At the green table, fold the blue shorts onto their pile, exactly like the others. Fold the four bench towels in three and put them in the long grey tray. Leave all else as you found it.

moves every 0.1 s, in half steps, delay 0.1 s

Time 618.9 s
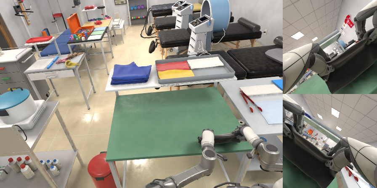C534 R626725451482572567482431570002t516537634i526556636m502555637r489549629e722718373 L584725451517572567483569430002t517461635i525444636m510442637r488449631e494708358

R516454541495500498500t505536483 L512454543495500502500t505461481
R518456545495502498500t505536483 L513454544495500502500t505461481
R520454546495502498500t505536483 L516452545495500502500t505461481e516458556
R520454546495500498500t505536483 L517452547495500502500t505461481e516456556
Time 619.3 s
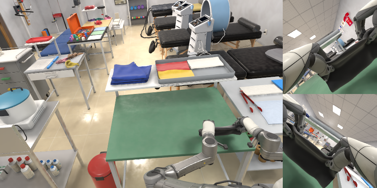C534 R629716460484575564482434573002t516537634i526556636m502555636r489548629e724710381 L587716460517575564482566427002t517461635i525444636m510442637r488450631e497700369

R521452547495500498500t505536483 L515452548495500502500t505461481e520456555
R519454548495502498500t505536483 L515454548495500502500t505461481e521458552
R519454546495502498500t505536483 L514452546495500502500t505461481e519456548
R518452545495500498500t505536483 L513452544t505461481e520458546
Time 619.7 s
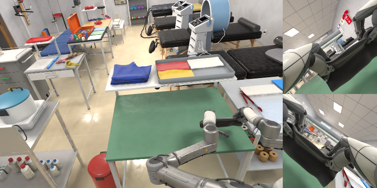C534 R632708470484578560481438576002t516537634i526556636m502555636r489548629e725701388 L590707471516578560481562424002t517461635i525444636m510442637r488450631e501692379

R519450542t505536483 L514452542496500502500t505461481
R519452542497502499500t505536483 L514452542496500502500t505461481
R519452542497502497500t505536483 L514450542496500502500t505461481
R517452543495500498500t505536483e501446528 L512452541496500502500t505461481
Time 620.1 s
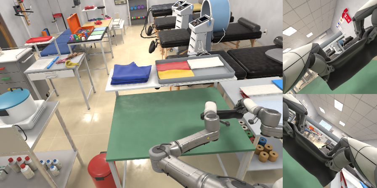C534 R636698480485580558481440578002t516537634i526556636m502555636r489548629e726692393 L594698480516580558480560422002t517461635i525444636m510442637r488450631e505683388

R516450541t505536483 L512452541496500502500t505461481
R518450540497502499500t505536483 L512450541496500502500t505461481
R518452540495502498500t505536483 L512450541496500502500t505461481
R516450541t505537483 L512450541496500502500t505461481e527450532
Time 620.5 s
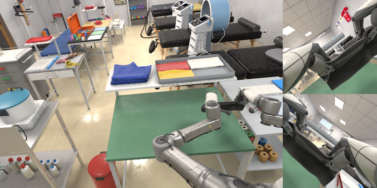C534 R639689489486582555480443580002t516537634i526556636m502555636r489548629e726682398 L597689489515582555480557420002t517461635i525444636m510442637r488450631e511675394

R515452539497500499500t505537483 L511454539496500502500t505461481
R516460530497500499500t505537483m504486493 L509460529t505461481
R511472519t505537483 L506472519499500503500t505461481
R506484508t505537483 L500482509t505461481
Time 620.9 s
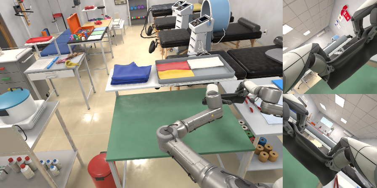C534 R642681496486584553480445581002t516537634i526556636m501555637r489548629e725675401 L600681496515583553479555419002t517461635i525444636m510442637r488450631e515667399

Rt505537483 L496492502t505461481
Rt505537483 L495496498500500500500t505461481
Rt505537483 Lt505461481
Rt505537483 Lt505461481
